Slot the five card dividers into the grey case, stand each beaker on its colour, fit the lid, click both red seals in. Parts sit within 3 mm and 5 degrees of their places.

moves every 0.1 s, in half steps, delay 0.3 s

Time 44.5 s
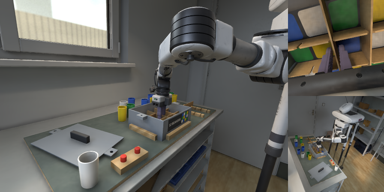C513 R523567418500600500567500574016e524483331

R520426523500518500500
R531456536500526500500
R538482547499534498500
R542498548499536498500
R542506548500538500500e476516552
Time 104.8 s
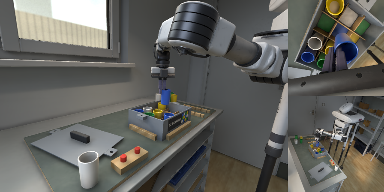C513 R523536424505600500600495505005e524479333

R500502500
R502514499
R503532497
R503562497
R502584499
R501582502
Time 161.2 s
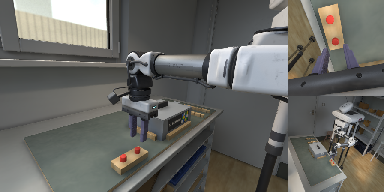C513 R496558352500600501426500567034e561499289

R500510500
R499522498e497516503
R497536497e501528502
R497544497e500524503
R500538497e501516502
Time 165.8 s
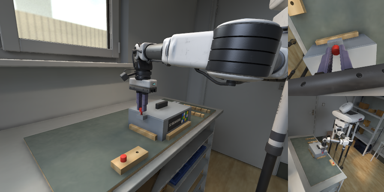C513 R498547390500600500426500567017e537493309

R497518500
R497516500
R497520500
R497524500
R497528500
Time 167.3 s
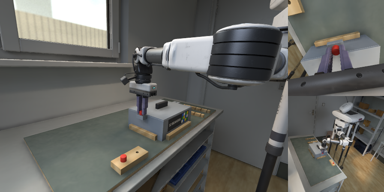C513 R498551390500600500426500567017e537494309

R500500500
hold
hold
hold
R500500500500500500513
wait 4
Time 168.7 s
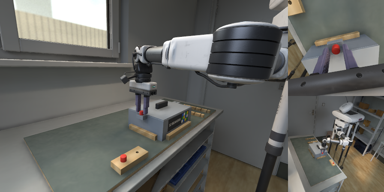C513 R498549390500600500426500567030e537494309

R479496409500508500500
R476518396500510500500
R476530396500512500500e553526457
R476536399500510500500
R477538401500510500500
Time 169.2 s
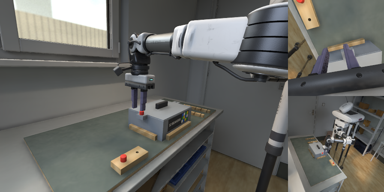C513 R494542374500600500430500571034e544490302

R480540406500510500500
R482546415500508500500
R486540441498506501500
R491532468
R498518489
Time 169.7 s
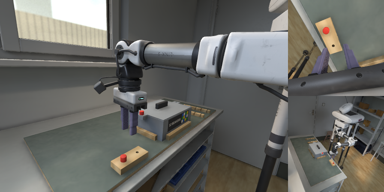C513 R488552348501600501437499578034e557497292

R500506497
R500500500
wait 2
R499508498
R497520497
R497534497
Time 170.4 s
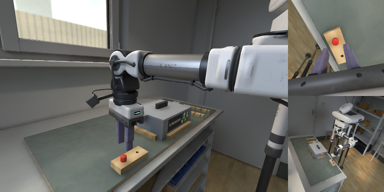C513 R486558342500600500439500579034e561500290

R497544497
R496540498
R499528498
R500516500
R500506500
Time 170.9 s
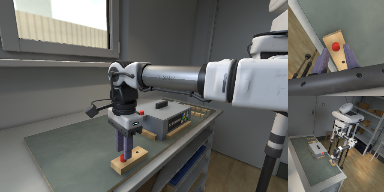C513 R485566341500600501439500579034e561503290

hold
R500500500500500500466
hold
hold
R500502500
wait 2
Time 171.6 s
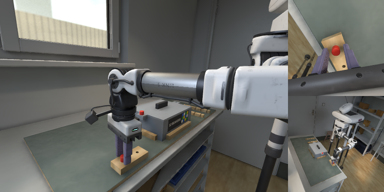C513 R485569341500600500439500579034e560505290

hold
hold
R500488500
R500470500
R501440502
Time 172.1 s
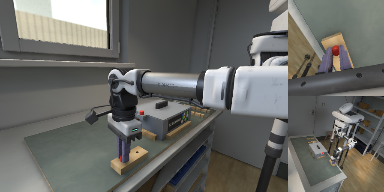C513 R485569341500600500439500579015e560505290

R504418507
R518414530
R532424555
R543448574
R549470587e481490511
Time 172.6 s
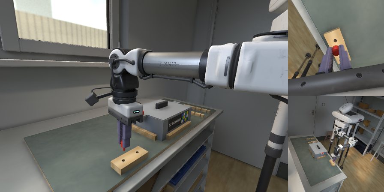C513 R486555342500600500439500579015e560499290

R553482592
R554486593
R554484593
R554484593
R553486592
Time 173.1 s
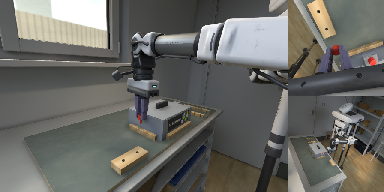C513 R499544364500600500439500579017e556492292

R554486593
R554484593
R554484593e443488560
R554484593e443486568
R554484593
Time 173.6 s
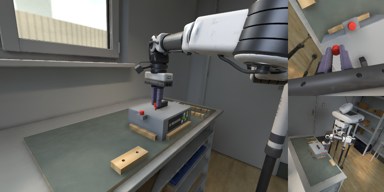C513 R514540389500600500439500579018e545487302

R554484593
R554486593
R553486594
R554490593
R554498593e464488602
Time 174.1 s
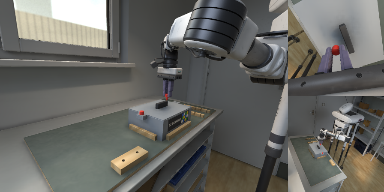C513 R529535414500600500439500579018e530481321

R552508590e470494603
R545528580e477502592
R537544564e482514574
R521544537
R509534513
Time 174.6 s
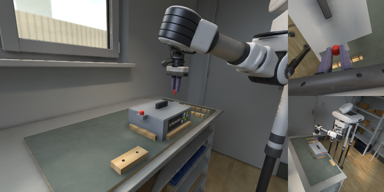C513 R544535439500600499439501579018e520475349

R503518503
hold
hold
hold
R499502498
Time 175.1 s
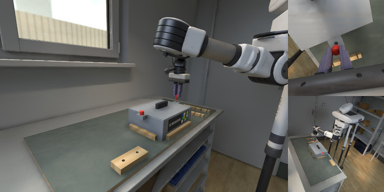C513 R548544446500600500439500579018e517479361

R497504497
R497508497
R499510498
R500510500
R500510500
R500510500
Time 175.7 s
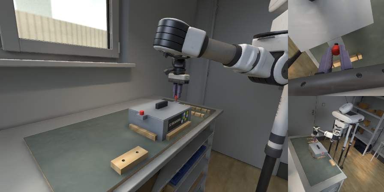C513 R548545445500600500439500579017e517479360

R500512500
R500512500
R500512500
R500514500
R500518500
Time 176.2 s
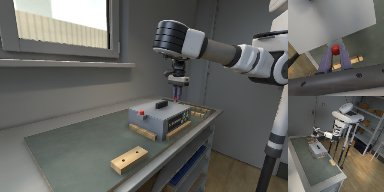C513 R548548445500600500439500579017e517480360

R497522500
R497518500
R497522500500500500500
R497526500
R497530500
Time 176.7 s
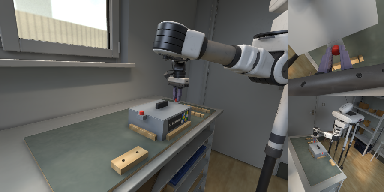C513 R548549445500600500439500579017e516481361

R497534500
R497536500
hold
hold
R499522498
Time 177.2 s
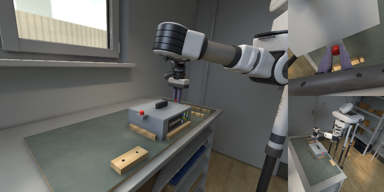C513 R548551445500600500439500579018e516482361

R499514498
R499506498
R499498498
hold
hold
R499496498500500500513
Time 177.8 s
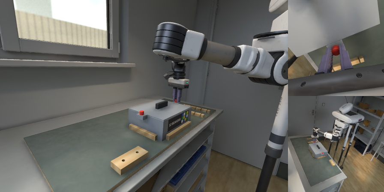C513 R548551445500600500439500579017e516482361

hold
hold
hold
R500500500
hold
R500498500
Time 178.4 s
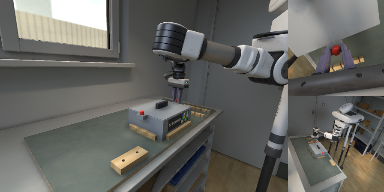C513 R548550445501600500439500579030e516482360

R500486500
R500468500
R503440497
R509416489e509466486
R520410474
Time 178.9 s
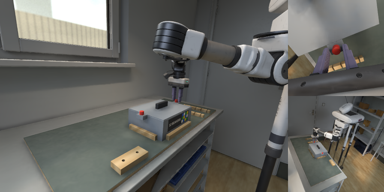C513 R548549445501600500439500579030e517481360

R527420464
R524442466
R517466477
R509484489
hold
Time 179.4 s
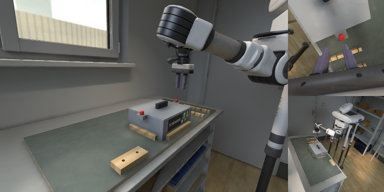C513 R551529440500600500439500579030e520472355

hold
hold
hold
hold
hold
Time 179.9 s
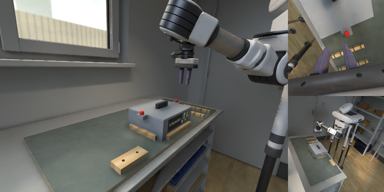C513 R554524437500600500439500579030e521469353

hold
hold
hold
hold
hold
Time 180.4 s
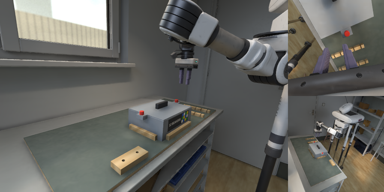C513 R554524437500600500439500579030e521469353

done
